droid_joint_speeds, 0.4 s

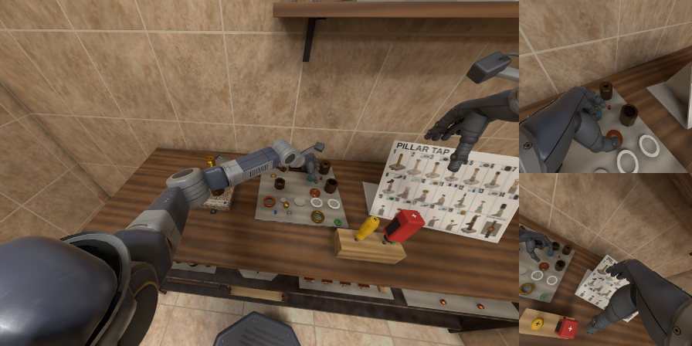R joints 47 96 -45 87 69 -105 31, 532 -261 387, 0 0 -100, 100 0 0, 96, tips 15 -12 123, 21 106 124, 4 106 125, -13 107 122, -28 104 102. L joints 15 69 -75 60 60 -43 55, 672 -41 113, -1 -57 -82, -100 0 0, 43, tips 15 -7 124, 15 -86 126, 6 -43 74, -10 -40 66, -21 -39 59. Torso joints 550. Base. Head 18 44. Camera 113 25 615, 68 22 -70, 31 -95 0

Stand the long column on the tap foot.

[0.00, 0.00, 0.00, 0.00, 0.00, 0.00, 0.00, 0.00, 0.000, 0.000, 0.000, 0.000, 0.000, 0.000, 0.000, 0.000, 0.000, 0.000, 0.000, 0.000, 0.000, 0.000, 0.000, -0.61, 0.05, 0.02, -0.65, -0.18, 0.20, 0.30, 0.56, 0.000, 0.000, 0.000, 0.000, 0.000, 0.000, 0.000, 0.000, 0.000, 0.000, 0.000, 0.000, 0.000, 0.000, 0.000, 0.001, 0.000, 0.000, 0.000, 0.00, 0.00]
